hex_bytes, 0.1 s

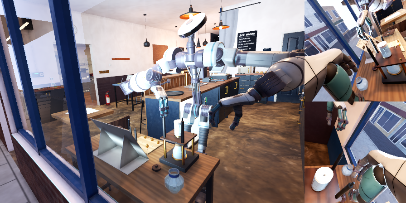R 47 286 938, 0 100 -5, 16 -5 -99, 35, tips 21 30 153, 34 86 155, 9 86 155. L 316 287 714, -26 96 6, 95 26 -19, 68, tips 21 -14 153, 34 -102 155, 9 -102 154. Base. Camera 1338, -1 22 98, 100 6 0

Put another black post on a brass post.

778756790800800800B2D8008008008008008008008008008008008008008008006DE800800800800800800800800800800800800
